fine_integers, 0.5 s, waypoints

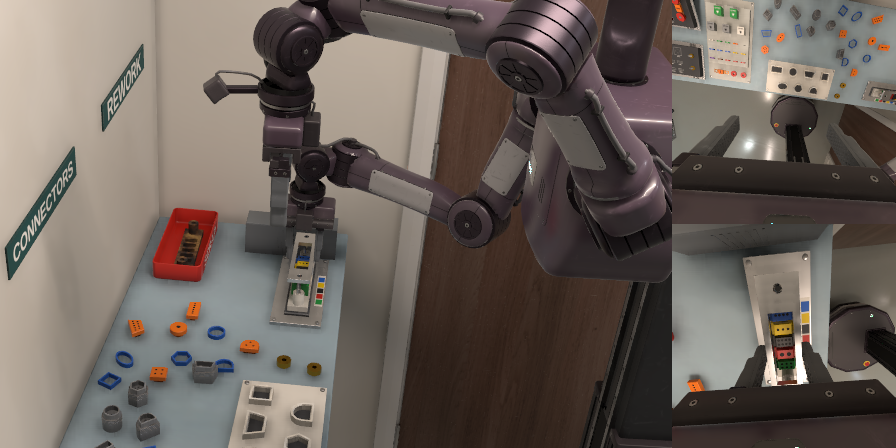R 472 -384 94, 0 0 -100, -100 6 0, 43. L 508 153 522, 0 0 -100, 0 -100 0, 110. Base. Camera 477 1272 1138, -3 -86 -51, -100 0 7
47177,-38400,9448,-21494,22878,59,4305,50772,15344,52159,31414,-20,-11,11000,0,0,0

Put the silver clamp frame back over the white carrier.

47171,-38357,8798,-21509,22854,65,3308,50759,15294,52171,31420,-23,0,11000,-18,6,0
